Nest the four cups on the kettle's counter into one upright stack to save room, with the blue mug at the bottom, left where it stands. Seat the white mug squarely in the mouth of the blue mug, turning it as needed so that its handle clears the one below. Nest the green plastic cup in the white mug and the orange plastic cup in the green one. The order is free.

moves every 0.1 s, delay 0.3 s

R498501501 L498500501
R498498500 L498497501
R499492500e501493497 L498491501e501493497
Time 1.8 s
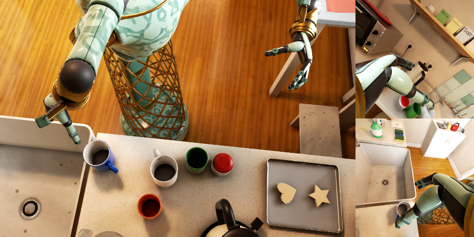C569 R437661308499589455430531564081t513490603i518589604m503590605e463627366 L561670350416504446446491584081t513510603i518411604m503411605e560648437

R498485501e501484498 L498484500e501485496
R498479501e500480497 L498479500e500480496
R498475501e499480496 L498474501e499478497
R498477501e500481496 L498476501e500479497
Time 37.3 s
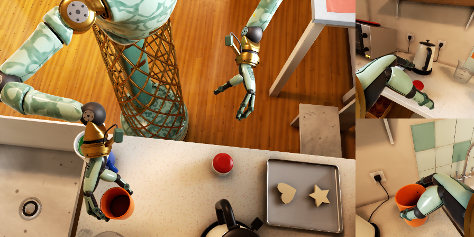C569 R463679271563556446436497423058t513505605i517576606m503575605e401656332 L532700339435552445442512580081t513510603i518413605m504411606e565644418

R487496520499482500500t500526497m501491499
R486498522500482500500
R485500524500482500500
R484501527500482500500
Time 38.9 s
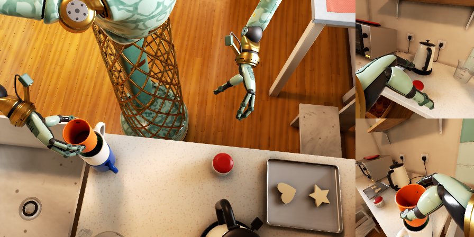C569 R438682312581556517523496403058t511505605i518576606m504575605e385631371 L532700339435552445442512580081t513510603i518413605m504411606e565644417

R500500502
R501501502
hold
hold
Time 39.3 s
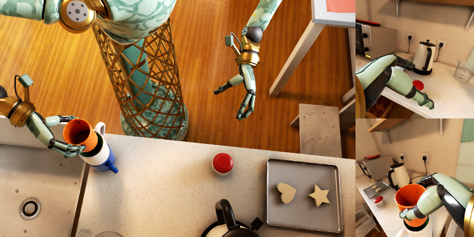C569 R438682312581556518524497403058t513505605i518576606m504575605e385631371 L532700339435552445442512580081t513510603i518413605m504411606e565644418

hold
R502506502499500501500
R504513502498500503500
R503514502
R501512502
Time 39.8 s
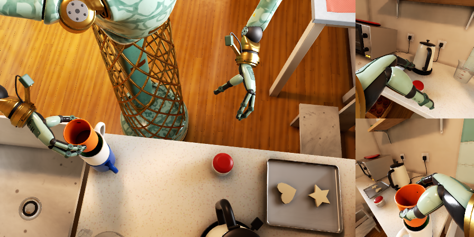C569 R438682312581556518524497403058t513505605i518576606m504575605e385631371 L532700339435552445442512580081t513510603i518413605m504411606e565644418

R500507502
hold
Rt501527497
hold
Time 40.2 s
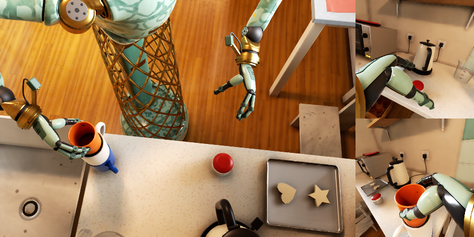C569 R439688312579559517524495403058t513505605i518576606m504575605e384635369 L532700339435552445442512580081t513510603i518413605m504411606e565644418

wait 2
R500500501
R500499501
R500499501
hold
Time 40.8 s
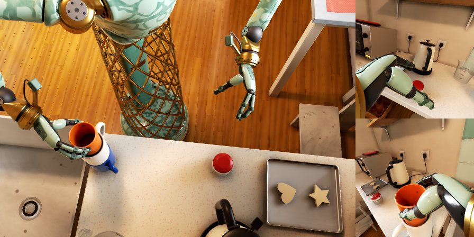C569 R439688312579559517524496403058t513505605i518576606m504575605e384635369 L532700339435552445442512580081t513510603i518413605m504411606e565644418

hold
R500500501
R500501501
hold
R500502502
R500503502
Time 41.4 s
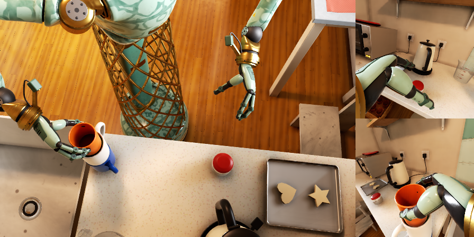C569 R439688311579559517524496403058t513505605i518576606m504575605e384635369 L532700339435552445442512580081t513510603i518413605m504411606e565644418

R500503501
hold
hold
hold
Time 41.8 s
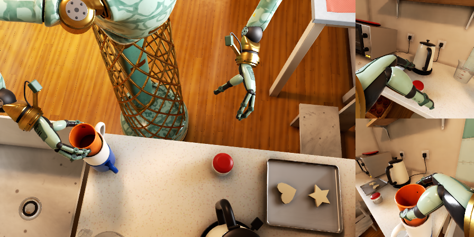C569 R439689311579559517524496403058t513505605i518576606m504575605e383636369 L532700339435552445442512580081t513510603i518413605m504411606e565644418

Rt500520499i499485500m500493500
Rt500507500i500495500m500498500
Rt500499500i500501500m500501500
Rt500498500i500502500m500502500
Rt500497500i500503500m500503500
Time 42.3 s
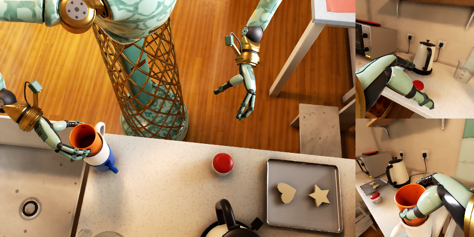C569 R439690311579559517524496403058t513505605i518576606m504575605e383636368 L532700339435552445442512580081t513510603i518413605m504411606e565644417

Rt500497500i500504500m500504500
Rt500488499i500511498m500511500
Rm500511500
Rt499492499i500505499
Ri500501500
hold
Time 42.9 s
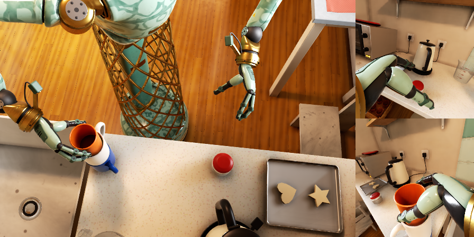C569 R439690311579559517524496403078t513495604i518586605m504584605e383636368 L532700339435552445442512580081t513510603i518413605m504411606e565644417

hold
R499499502
R494495501
R488490499
R482485498
R477481497
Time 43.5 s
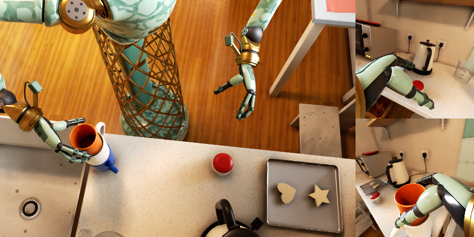C569 R439690311579559517524496403081t513490603i518589604m504589605e383636368 L532700339435552445442512580081t513510603i518413605m504411606e565644418

R475480496
R477481496
R482485497
R487489499
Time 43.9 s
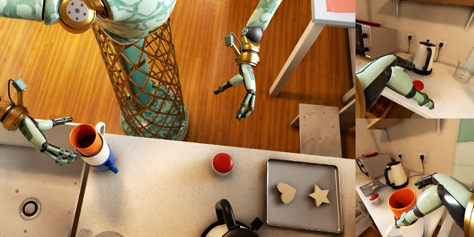C569 R431683310579559517524496403081t513490603i518589604m504589605e384632370 L532700339435552445442512580081t513510603i518413605m504411606e565644418

R493494501500500499500
hold
hold
hold
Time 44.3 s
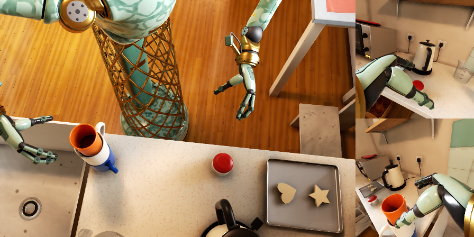C569 R423677308579559517524496403081t513490603i518589604m504589605e385630371 L532700339435552445442512580081t513510603i518413605m504411606e565644418

hold
hold
hold
hold
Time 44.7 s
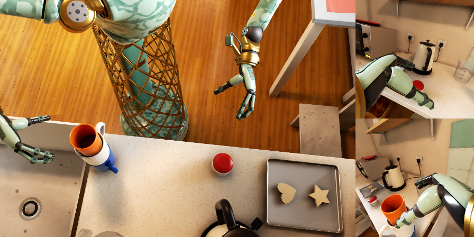C569 R422676308579558517524496403081t513490603i518589604m504589605e385630371 L532700339435552445442512580081t513510603i518413605m504411606e565644418

hold
hold
hold
hold
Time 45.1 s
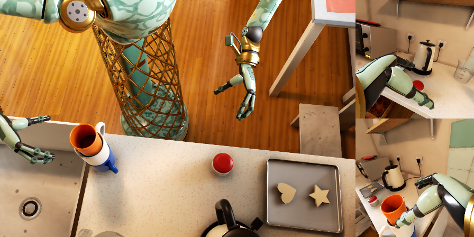C569 R422676308580558517524496403081t513490603i518589604m504589605e385630371 L532700339435552445442512580081t513510603i518413605m504411606e565644418

done
